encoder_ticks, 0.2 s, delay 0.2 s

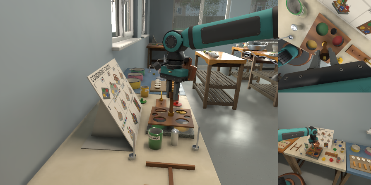R joints 25 -8 110 1 78 103, 528 -211 142, 1 1 -100, 79 -62 0, 26. Camera 503 576 408, 20 -93 -31, -98 -21 1
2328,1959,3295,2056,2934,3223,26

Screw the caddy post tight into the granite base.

2328,1959,3295,2056,2934,3232,41
